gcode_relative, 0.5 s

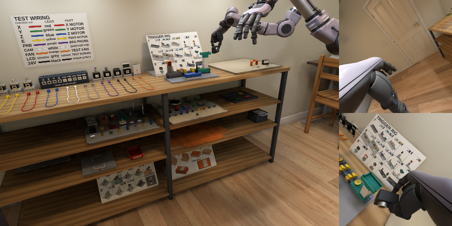R 584 -333 1031, -1 1 -100, 73 -68 -1, 11, tips 14 29 124, 22 64 125, 5 45 63, -12 43 56, -28 40 51. L 472 334 1141, 12 23 -97, -62 -74 -25, 96, tips 15 12 123, 26 -105 124, 5 -106 125, -16 -106 122, -40 -102 103. Base. Camera 586 1286 1236, 19 -90 -39, -98 -19 -5

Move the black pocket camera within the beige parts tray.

T1 G91 G1 X45.0 Y23.3 Z21.1 A0.0 B0.3 C-19.9 S0.0
